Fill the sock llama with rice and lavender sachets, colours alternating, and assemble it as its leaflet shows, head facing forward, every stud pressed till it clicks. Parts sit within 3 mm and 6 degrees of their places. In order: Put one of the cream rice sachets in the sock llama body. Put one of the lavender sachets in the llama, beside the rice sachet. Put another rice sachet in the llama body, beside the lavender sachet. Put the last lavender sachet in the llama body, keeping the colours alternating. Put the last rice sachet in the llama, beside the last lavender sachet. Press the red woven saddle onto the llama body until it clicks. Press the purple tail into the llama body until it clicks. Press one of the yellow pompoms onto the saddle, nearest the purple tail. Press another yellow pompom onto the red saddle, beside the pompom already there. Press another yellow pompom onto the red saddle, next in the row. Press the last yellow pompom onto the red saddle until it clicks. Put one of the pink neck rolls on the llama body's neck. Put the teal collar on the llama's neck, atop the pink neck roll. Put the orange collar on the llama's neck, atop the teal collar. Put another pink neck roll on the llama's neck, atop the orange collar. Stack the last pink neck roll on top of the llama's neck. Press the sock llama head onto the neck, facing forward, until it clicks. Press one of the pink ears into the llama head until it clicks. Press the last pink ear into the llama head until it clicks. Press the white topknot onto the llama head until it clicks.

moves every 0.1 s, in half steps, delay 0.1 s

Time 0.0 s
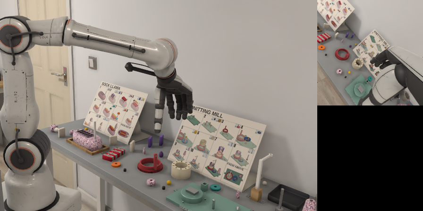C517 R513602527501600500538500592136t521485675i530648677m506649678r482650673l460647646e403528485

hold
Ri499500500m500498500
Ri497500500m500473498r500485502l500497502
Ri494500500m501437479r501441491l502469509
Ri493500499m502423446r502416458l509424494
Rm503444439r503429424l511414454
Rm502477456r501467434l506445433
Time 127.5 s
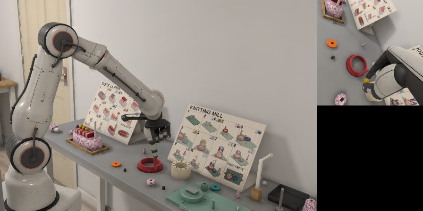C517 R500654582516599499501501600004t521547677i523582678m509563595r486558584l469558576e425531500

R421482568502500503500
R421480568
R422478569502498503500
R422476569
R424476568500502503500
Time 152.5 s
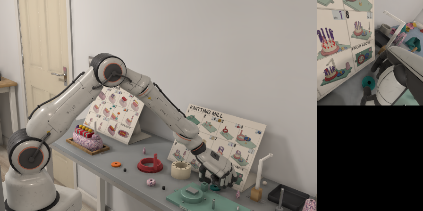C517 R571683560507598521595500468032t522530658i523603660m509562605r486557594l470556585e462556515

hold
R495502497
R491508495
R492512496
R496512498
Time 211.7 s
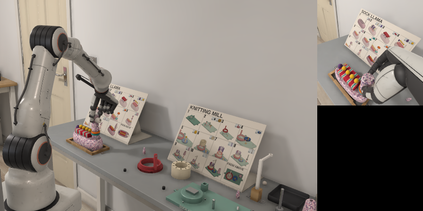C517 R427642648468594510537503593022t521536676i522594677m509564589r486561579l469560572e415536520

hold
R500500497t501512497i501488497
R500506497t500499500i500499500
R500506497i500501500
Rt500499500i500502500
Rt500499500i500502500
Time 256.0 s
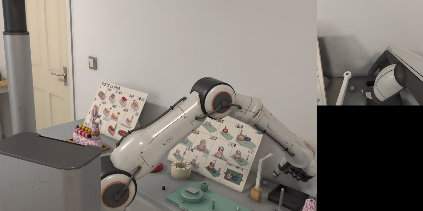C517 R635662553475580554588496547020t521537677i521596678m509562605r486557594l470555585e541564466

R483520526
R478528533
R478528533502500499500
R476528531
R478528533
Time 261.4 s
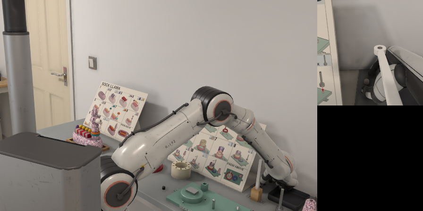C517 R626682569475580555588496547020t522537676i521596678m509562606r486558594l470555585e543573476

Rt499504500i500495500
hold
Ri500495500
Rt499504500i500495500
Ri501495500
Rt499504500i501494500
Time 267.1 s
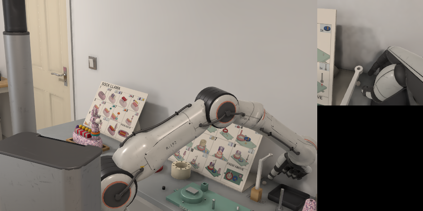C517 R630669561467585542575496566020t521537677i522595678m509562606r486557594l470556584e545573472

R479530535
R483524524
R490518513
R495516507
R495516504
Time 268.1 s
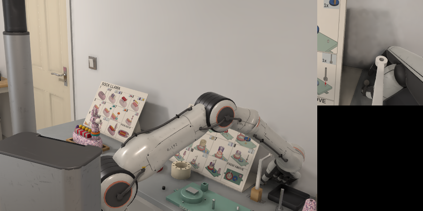C517 R626679569468585542575496566020t521538677i522595678m509562606r486557594l470556584e546577476

R497510500t500507499i500495499m500500496r500501497l501500498
R497506500502502499500t500501500i499500500m499500500r500500501l500500501
Rt500504499i500497499m500500499r500500499l501500500
Rt500499500i500500501m500500502r500500502l500500502
Rt500502500i500499500r499500500l501500500
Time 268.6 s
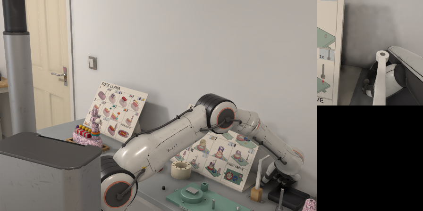C517 R626681569468585543576495565013t521543676i522592678m509562604r486557593l470556584e546578476

Rt500503499i500497499m500500497r500501497l500500497
Rt500501500i500498500m500500501r500500501l500499500
R497498500t500503500i500497500r500500501
R497500500
Ri500496500
Rt499503500
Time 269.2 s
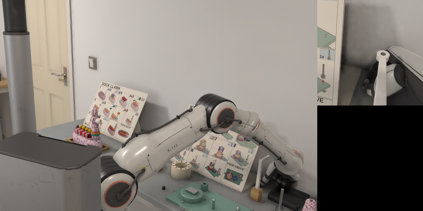C517 R626681569468585543576495565007t522546676i522589678m509562605r486557594l469555584e546578476

Ri500497500
Rt499503500i500496500
Rt499504500i500496500
Ri500496500
Rt499500500i500499500
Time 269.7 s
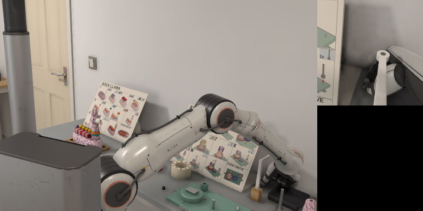C517 R626681569468585543576495565002t522549677i522584678m509562606r486557594l469555584e546578476

Rt500503499i501496499m500500498r500500498l501501499
R497498500t500504498m500499495r500500496l501501496
R496496498t500506498i501495498r500500496
R498494497t500505499i500496499m500500495r500500496l501501496
R498492491t500504499i500497499m500500496r500501496l500501497
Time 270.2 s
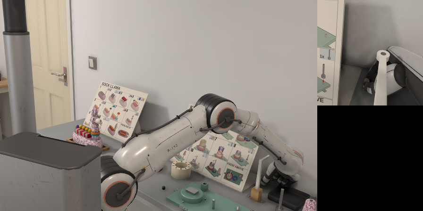C517 R626681569468585543576495565001t522550676i523583678m509561601r486557590l470556581e546578476

R498494484
R497496480m500500498r500501498
R497498477
R499498476
R497498474
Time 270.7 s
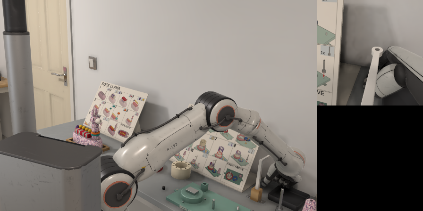C517 R626681564469585543576495565001t521550676i522583678m509562597r486558586l469557578e546575473

R495496478
R497496480
R498500484
R497502490
hold
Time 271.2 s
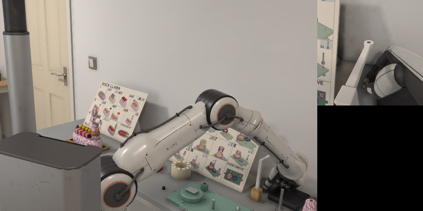C517 R626681559469585543576495565001t521550676i522583678m509562597r486558586l469557578e546574471

hold
hold
R499498498t500502500i500498500
Rt500499500i500499500
Ri500501500
Rt500498500i500502500
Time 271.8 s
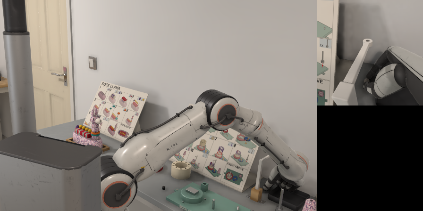C517 R625681559468585543576495565002t521549677i522583678m509562597r486558586l469557578e546574471

Rt500498500i499503500
Rt500497500i499503500
Rt500492500i499509500m500500503r500500503l500500502
Rt500492500r500498504
Rm500500503r500498504l500500502
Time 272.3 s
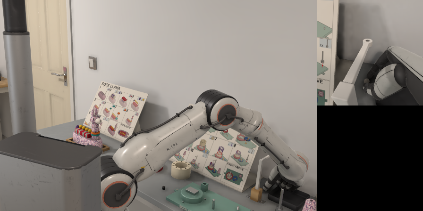C517 R625681559468585543576495565011t521543676i522589678m509562599r486558588l469557579e546574471

Rm499500503r500500503l500500502
Ri500501500m499500503r500500503l500500502
Rm499500503l500500502
Rm500500503r500500502l501500502
hold
R497496500496496498500l501499501
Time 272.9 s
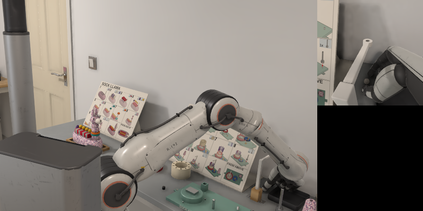C517 R625681559468585543576495565017t521539676i522594678m509562604r486557593l469557583e546574471

R497494502489490493500l500499501
R496492508486484488500l500499501
R494490512480480485500
R495490509480480485500
R495492507483484488500
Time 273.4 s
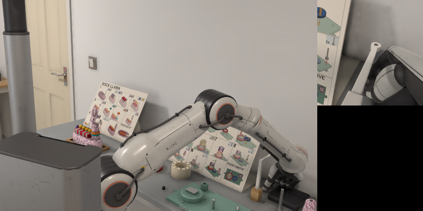C517 R625680560472592528566498575018t521539676i522594678m509562605r486557594l469556584e544574474

R497494502489490493500
hold
hold
hold
R499502498t500505500i500494500
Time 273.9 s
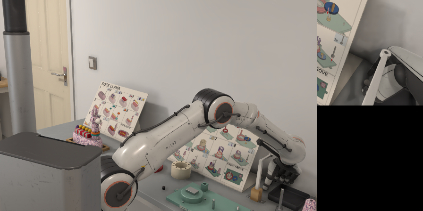C517 R625680561474595520562500579018t521539676i522594678m509562605r486557594l469556584e544574476

R499506498
R499506498i500494500
Rt500504500i500493500
Rt500504500i500494500
Ri501493499
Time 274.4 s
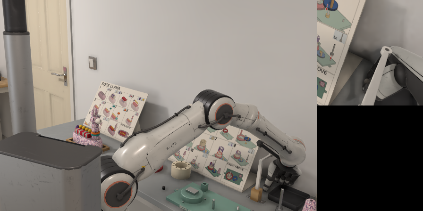C517 R625681560474595520562500579006t521546676i522584679m509562605r486557594l469556584e544575476

Rt500504500i501493500
Rt500499500i500498500
Rt500504499i500496499m500500499r500500499l501500499
Rt501505498i501496497m500500495r500500496l501501496
Rt501508498i501494498
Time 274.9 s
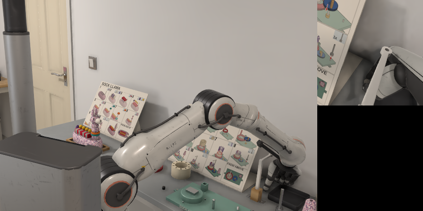C517 R625681560474595520562500579003t521547676i523581678m509562604r486557592l470556583e544575476

Rm500500495r500500496l501500496
Rt501506499m500500496r500500496l500501497
R497494500m500500496r500500496l500501497
R497492500m500500496r499501497l500501497
R499488498
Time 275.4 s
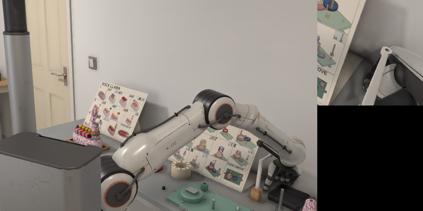C517 R625681560474595520562500579003t521547677i523581678m509562597r486557586l470557577e544575476

R499488496m500500498r499502498
hold
R497496500
Rr500501499
Rt499501500i500499500
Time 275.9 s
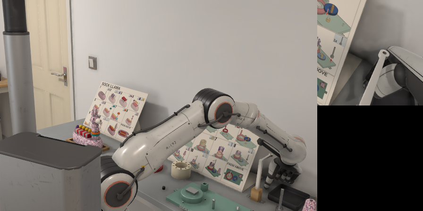C517 R625679560474594520562500579000t522553675i524576677m509562595r486559584l469558576e544574475

hold
Rt499497500i499504500m500500502r500500502l501500502
Rt499490501i498513501m500500503r500498504l500499502
Rt500486501i498519501m500497507r500496506l501496505
Rt500488501m500497506r500497505l501497505
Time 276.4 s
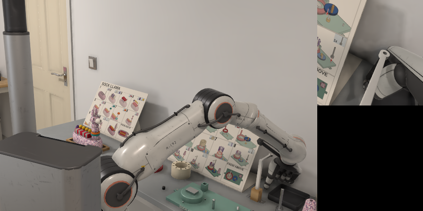C517 R625680560474594520562500579008t521544676i522586678m509562599r486557588l469556579e544574475

Rm500499505r500500503
Rt500498500m500501503r500501502
Rr500501502l500501502
Rm499501502r500501502
Rm499501502r500501502
hold
Rm500501501
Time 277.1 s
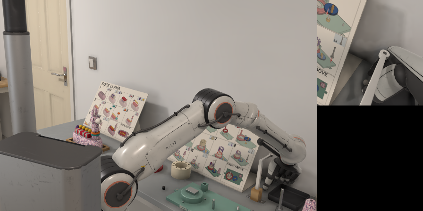C517 R625680560474595520562500579019t521538677i522595678m509561605r486557594l470555584e544574475

hold
Rt500503500i500497500
R496504498i500497499m500500499r500500499
R494508499t500505499i500495499m500500496r500500496l501501497
R493512501t500501500i500499500m500501500r499500500l501500500
R496508501t500503499i500497499m500500499r500500499l500501499
R497506500t500499501i500501501m500500503r500500502l500500502
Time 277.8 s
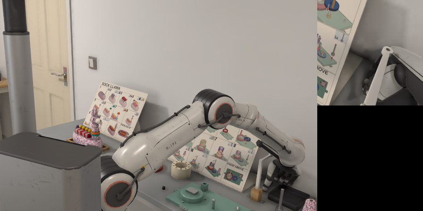C517 R625682560474594520562500579014t522542676i522592678m509562604r486557592l470555583e544575476

R499506498t500501500i500499500m500500501l500500501
Rt500503500i500498500m500500497r500501497l501500498
Rt499499500i499501500m500500501r500500501l500500501
hold
Rt498498500l500500502
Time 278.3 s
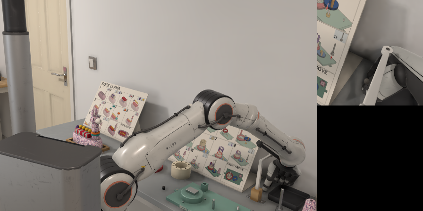C517 R625682560474595520562500579012t523542676i522590677m509561605r486557593l469555584e544575476

Rt498501501i499500501
R496502498t499503501i500498501
R496498498t499504500i500497500
Rt499506500i501494500
Rt499507500i500494500
Rt499506500i500495500
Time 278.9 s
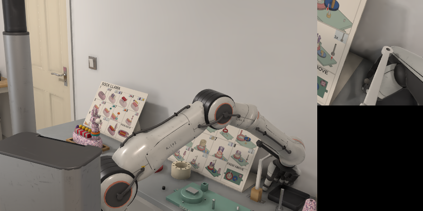C517 R625681560474595520562500579007t522545677i522586678m509562606r486557594l469556585e544575476

Rt499507499i500494500
R497500500t499505499i501496500
Rt500506498i501496498m500500498r500500499l501500499
Rt500507498i501495498m500500495r500500496l501500496
hold
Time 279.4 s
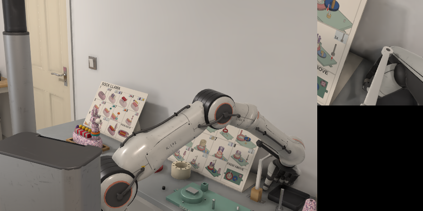C517 R625681560474595520562500579002t522549677i523583678m509562605r486557593l470556584e544575476

Rm500500495r500500496l501500496
Rt500506498m500500495r500500496l500501497
R497498500t500505499i501496499l500501497
R497496500r499501497l500501498
R499494498i500496499m500500499r499502498
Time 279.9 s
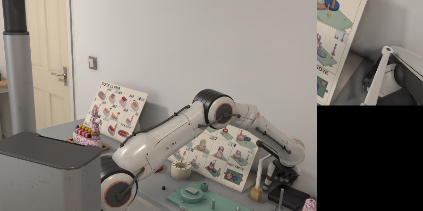C517 R625681560474595520562500579002t522549677i523583679m509562597r486557587l470557578e544574476

R499494498r500501499
R499494498r500501500
Rt500504499m500500501l501500501
R497496500
hold
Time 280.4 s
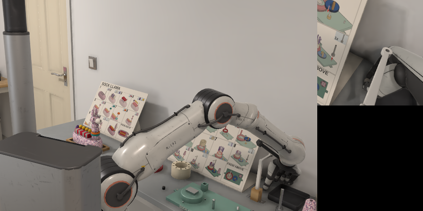C517 R625681560474595520562500579002t522549677i522583679m509562598r486558587l470557579e544574476

Rr500500501
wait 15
R501482494
R504464489
R508450478
R511446466
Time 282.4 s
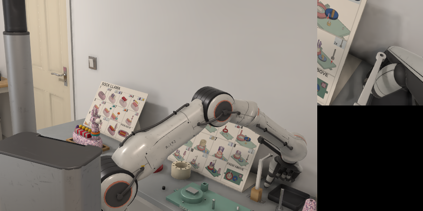C517 R626675558475595520562500579002t522549677i522583679m509562598r486558587l470557579e543571474

R514438453
R515430448
R512418457
R508410471
R503396485
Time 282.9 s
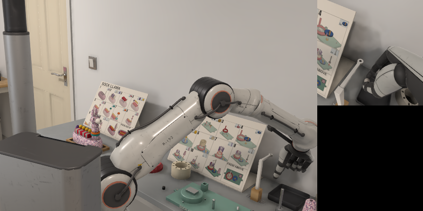C517 R630655547475595521562499578002t522549677i522583679m509562598r486558587l470557579e539562467

R496390495
R481394508
R461406518
R432438533498496497500
R408468545495492494500
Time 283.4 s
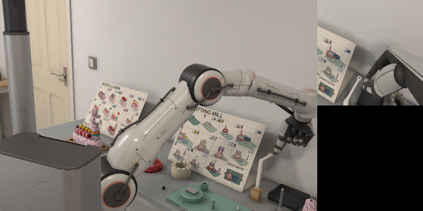C517 R622631550476595520561499579002t522549677i522583679m509562598r486558587l470557579e530552465

R399490549495490494500
R399494549496490495500
R399496549496490495500
R400498548496492495500
R399498549496492495500
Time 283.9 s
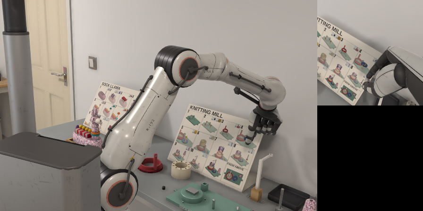C517 R595630564480597515555499584002t522549677i522583679m509562598r486558587l470557579e513541467

R400498548496492495500
R402496547498492497500
R402496547498492497500
R399498549498492494500
R399498549498492494500
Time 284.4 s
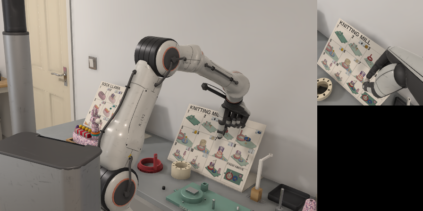C517 R568630577484598510549499587002t522549677i522583679m509562598r486558587l470557579e501536467

R399498546498490497500
R407498543498492497500
R446498525
R481496508500498500500
R500498497
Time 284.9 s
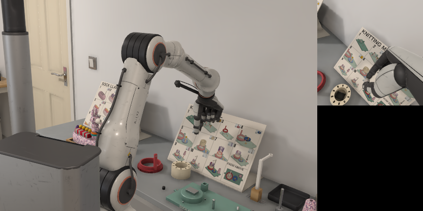C517 R550630586487599508544499590002t522549677i522583679m509562598r486558587l470557579e494535468

hold
hold
hold
R500498497
R502500496
hold
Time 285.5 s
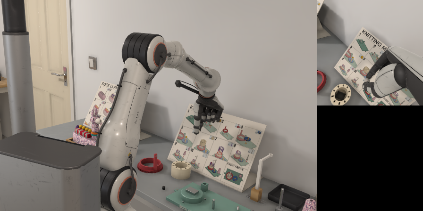C517 R550630586486599508544499590002t522549677i522583679m509562598r486558587l470557579e495535469

R500498497
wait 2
R456498519498496497500
R415498541498494494500
R396496549497492492500
R397496548498492494500
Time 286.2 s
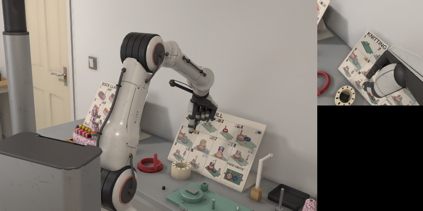C517 R539630592488599506541499591002t522549677i522583679m509562598r486558587l470557579e490535470

R402496547499494496500
R400498548
R402496547501502502500
R402496544504506505500
R402496544505508506500
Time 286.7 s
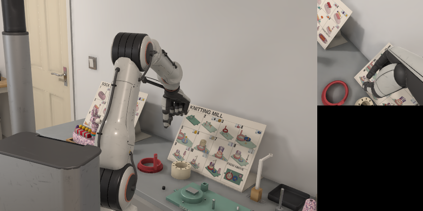C517 R512630605490599505540500592002t522549677i522583679m509562598r486558587l470557579e484536476

R403496546503510508500
R403496546503510508500
R403494546506508508500
R402494544506508508500
R404494543505510506500
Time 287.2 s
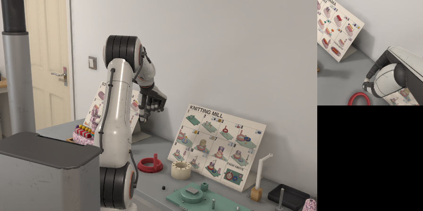C517 R488629617485599508547500588002t522549677i522583679m509562598r486558587l470557579e478539482

R402496544505510506500
R405496544505508506500
R405494544506508508500
R407494543506510508500
R405494544505510506500
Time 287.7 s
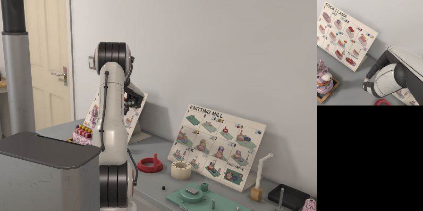C517 R458628632479597514555499583002t522549677i522583679m509562598r486558587l470557579e468546493

R405494544505508506500
R407494543507508505500
R411496539507508505500
R437510527504506505500
R466522514504504505500
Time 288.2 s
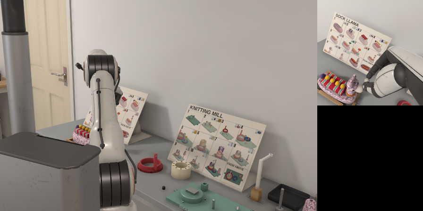C517 R432627644476595519562500578002t522549677i522583679m509562598r486558587l470557579e457559504

R488516504
R497502500
hold
hold
hold
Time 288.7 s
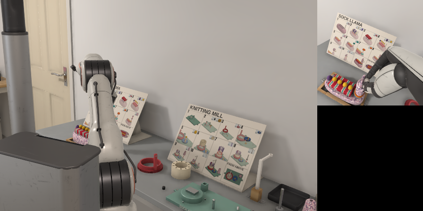C517 R429631646475595521563500578002t522549677i522583679m509562598r486558587l470557579e456560505

hold
R503496498
R505496496
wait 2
R500498497
hold
R499498496
R499500493500502500500
